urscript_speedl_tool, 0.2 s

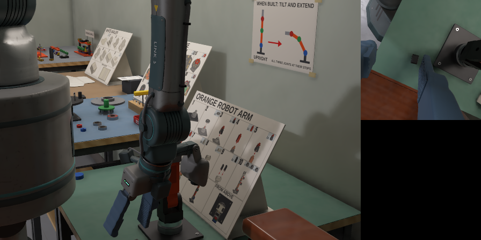R -82 477 894, -21 94 27, 78 0 63, 67. Base. Camera 567, 0 27 96, 100 0 0

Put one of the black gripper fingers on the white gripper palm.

speedl(in_tool([-0.009, 0.005, 0.045, 0.02, 0.01, -0.04]), a=5)
rq_move(179)
set_base([0.000, 0.000, 0.00])
